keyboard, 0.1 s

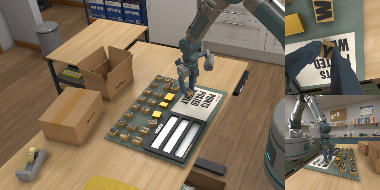R 136 941 1201, 0 100 0, 86 0 50, 27. Base. Camera 982, -6 62 78, 99 10 0

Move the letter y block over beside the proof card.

> f3 x10
